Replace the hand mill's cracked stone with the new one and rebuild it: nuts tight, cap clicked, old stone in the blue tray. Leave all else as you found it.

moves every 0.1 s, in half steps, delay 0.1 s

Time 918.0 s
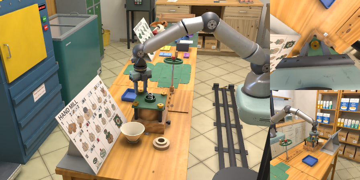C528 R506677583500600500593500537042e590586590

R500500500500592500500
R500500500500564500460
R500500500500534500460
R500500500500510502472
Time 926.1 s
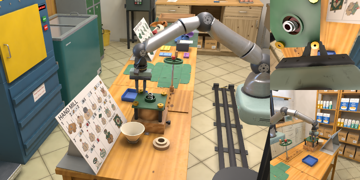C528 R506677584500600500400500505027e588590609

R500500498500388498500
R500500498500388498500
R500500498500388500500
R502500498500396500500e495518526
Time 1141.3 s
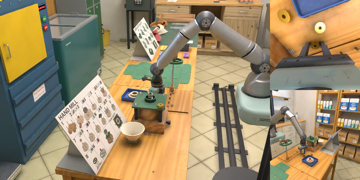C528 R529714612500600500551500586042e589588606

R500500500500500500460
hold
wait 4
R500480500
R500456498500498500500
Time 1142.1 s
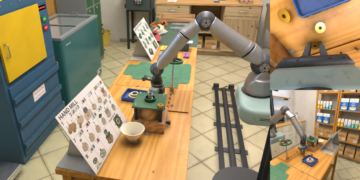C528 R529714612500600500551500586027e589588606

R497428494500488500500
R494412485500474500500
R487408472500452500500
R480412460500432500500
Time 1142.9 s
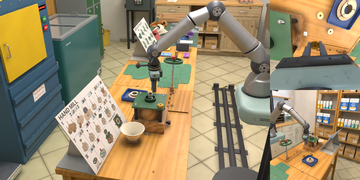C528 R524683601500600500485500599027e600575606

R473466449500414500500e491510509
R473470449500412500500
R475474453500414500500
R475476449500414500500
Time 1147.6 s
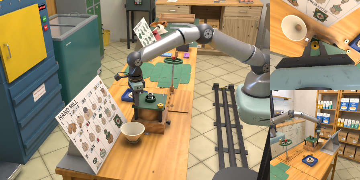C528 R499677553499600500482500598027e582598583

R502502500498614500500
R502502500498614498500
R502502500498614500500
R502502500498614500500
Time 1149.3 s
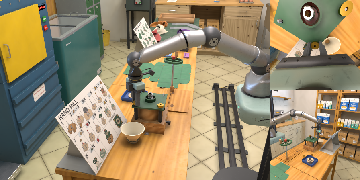C528 R499677553500600500549500413027e586597567

hold
hold
R500498500500472500500
R500500500500426500500
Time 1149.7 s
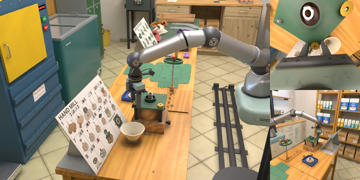C528 R499677553500600500549500413042e586597567

R500500500500394500500
R500500500500384500500
R500498500500382500500e493498529
R500500502500382500500
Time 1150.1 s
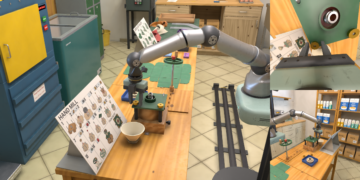C528 R499677553500600500594500466042e585597571

R500500502500384500500
R500500498500384500500
R500500500500382500500
R500500502500382500500
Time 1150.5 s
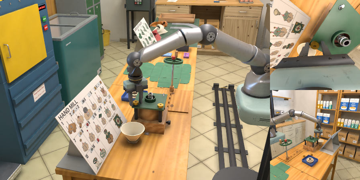C528 R499677553500600500585500552042e584597576

R502502500500384500500
R500500498502384500500
R500500500502384500500
R500500500500382500500
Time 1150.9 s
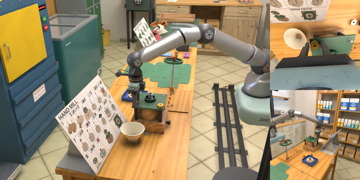C528 R499677553500600500512500599042e583597581

R500500502500382500500
R500500500500384500500
R500500500500384500500
R500500500500382500500
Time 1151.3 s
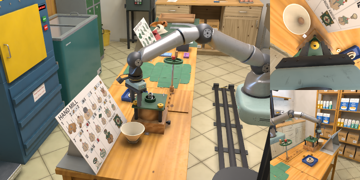C528 R499677553499600500430500571042e582598585

R500500500500384500500e491512523
R500500500502384500500
R498502500500396502500
R500502500500420500500
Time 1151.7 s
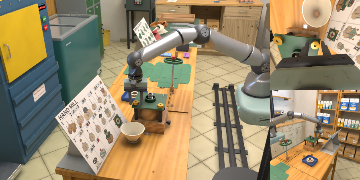C528 R499677553500600500401500489042e580601590

R500500500500450500460
R500498498500480500460
R502500500500496500473
hold
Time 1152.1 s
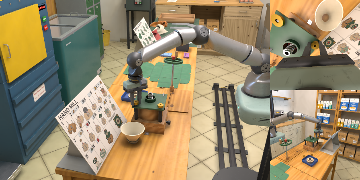C528 R499677553500600500413499450027e580602591

R500500500500526500500
R500500500500572500500
R500500500500602500500
R502500500500610500500
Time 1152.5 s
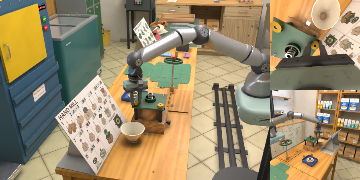C528 R499677553499600500404499474027e580601590

R502500500500612500500
R502500500500612500500e503494486
R502500500500612500500
R502500500500612500500
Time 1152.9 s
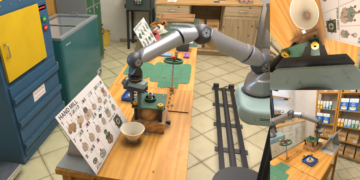C528 R499677553499600500417499555027e581599586

R502500500498612500500
R502500500498612500500
R502500500500612500500
R502500500498612500500
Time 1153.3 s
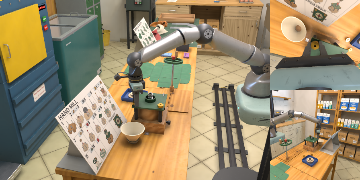C528 R499677553499600500488500599027e583598582

R502500500498612500500
R502500500498612500500
R502500500498610500500
R502500500498612500500
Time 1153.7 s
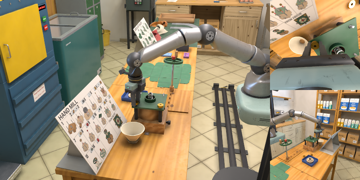C528 R499677553500600500567500574027e584597577

R502500500500612500500
R502500500500612500500
R502500500498612500500
R502500500500612500500
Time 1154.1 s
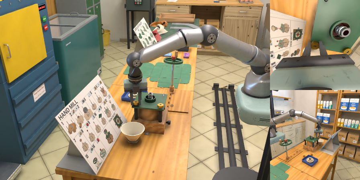C528 R499677553500600500600500498027e585597573

R502500500500610500500e503500486
R502500500500612500500
R502500500500588500500
R502500500500540500500
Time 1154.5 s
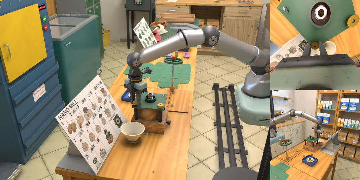C528 R499677553500600500564500423027e586597569

hold
hold
R502500500500500500515
hold
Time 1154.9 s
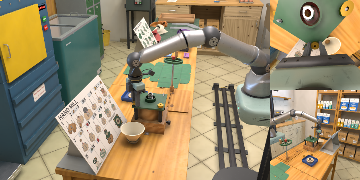C528 R499677553500600500549500413027e586597568

hold
hold
R498500500500490500500
R500500500500450500500
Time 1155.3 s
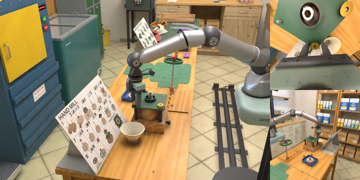C528 R499677553500600500549500413042e586597568

R500500500500406500500
R500498502500386500500
R500500500500384500500
R500500500500384500500
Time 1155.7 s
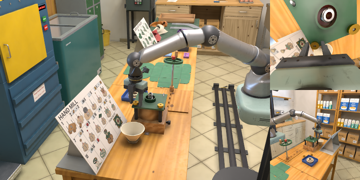C528 R499677553500600500590500456042e585597571

R500500500500382500500
R500500500500382500500
R500502500500384500500
R500502500500384500500
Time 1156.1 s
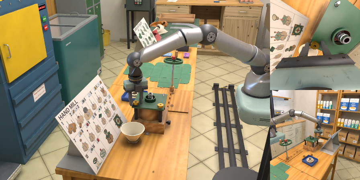C528 R499677553500600500590501543042e584597576

R500500500502382500500
R500498500502382500500
R500500500500382500500
R500500502500384500500
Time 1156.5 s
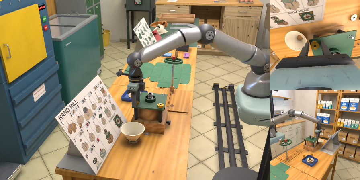C528 R499677553500600500523500597042e583597580

R500500500500384500500e493508527
R500500498500382500500
R500500500500384500500
R500500500502384500500
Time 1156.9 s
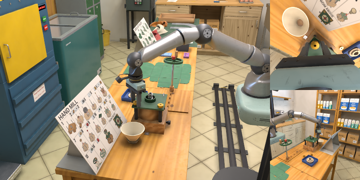C528 R499677553499600500438500578042e582599585

R500500500502382500500
R500500500500382500500
R500500500500388500500
R500502500500408500500
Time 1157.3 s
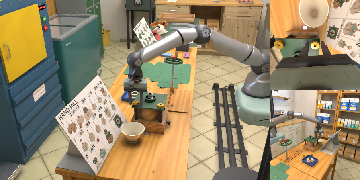C528 R499677553499600500400499500042e581601589

R500500500500434500460
R500500500500466500460
R500500500500498500470
R502500500500546500500
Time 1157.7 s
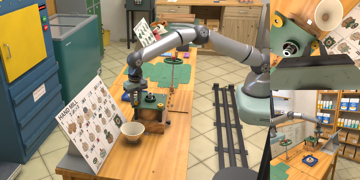C528 R499677553499600500413499451027e580602591

R502500500500590500500
R502500500500610500500
R502500500498614500500e503492488
R500500500498614500500
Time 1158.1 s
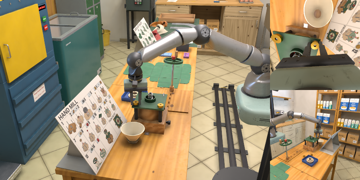C528 R499677553499600500400499504027e581600588

R500500500500612500500
R500500500500614500500
R500500500498614500500
R500500500500612500500
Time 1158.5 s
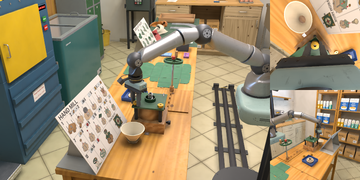C528 R499677553499600500438499579027e582599585

R500500500500610500500
R500500500498610500500
R500500500498612500500
R500500500500612500500
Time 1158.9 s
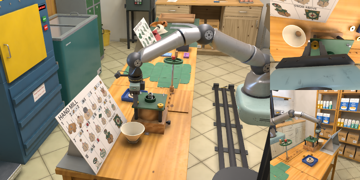C528 R499677553500600500519500598027e583598580

R500500500500612500500
R500500500498612500500
R500500502500612500500e503498488
R500500502500612500500
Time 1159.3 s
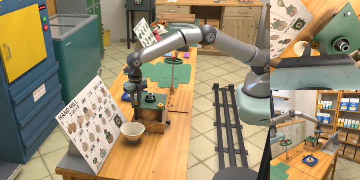C528 R499677553500600500587500550027e584597575

R502500502500612500500
R502500500500612500500
R502500500500612500500
R502500500500612500500
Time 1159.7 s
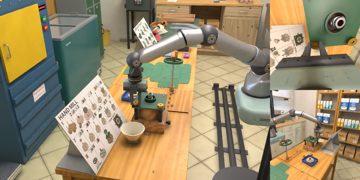C528 R499678553500600500594500467027e585597572

R502500502500604500500
R502500502500564500500
hold
R502500500
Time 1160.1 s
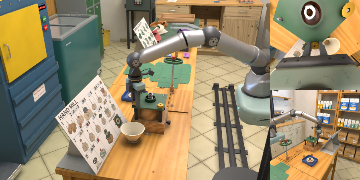C528 R499678553500600500551500414027e586597568

R502500500500500500500
hold
hold
R502500500500498500515
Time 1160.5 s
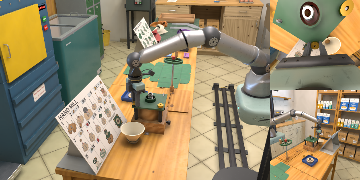C528 R499678553500600500549500413027e586597568

hold
hold
R500500500
R500500500500492500500
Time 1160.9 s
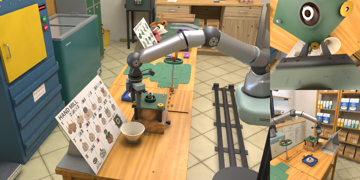C528 R499678553500600500549500413042e586597568

R500500500500450500500
R500500500500406500500
R500500502500386500500
R500500500500382500500
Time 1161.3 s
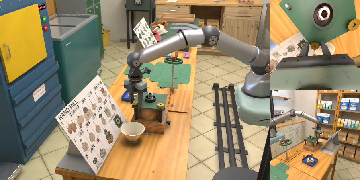C528 R499678553500600500584500446042e586597570

R500500500500382500500
R500500500500384500500
R500500500500384500500
R500500500500382500500
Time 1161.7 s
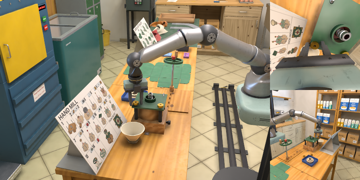C528 R499678553500600500595500532042e585597574

R500500500500382500500
R500500500500384500500
R500500500500384500500e493504527
R500500500500384500500
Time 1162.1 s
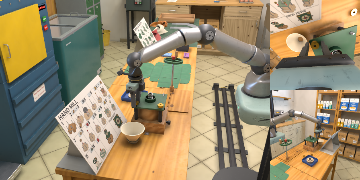C528 R499678553500600500533500594042e583597579

R500500502500384500500
R500502500500382500500
R500502498500382502500
R500500500500384502500
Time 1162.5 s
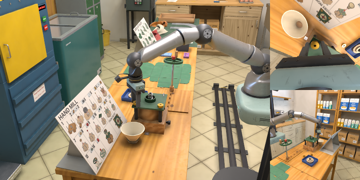C528 R499678553500600500447500585042e582598584

R500498500502384500500
R500500500502382500500
R500500500500382500500
R500500502500388500500
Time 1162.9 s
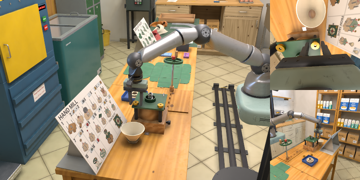C528 R499678553499600500401499511042e581600588

R498502500500408500500
R500500500500434500460
R500500500500466500460e499506512
R500500500500490500460
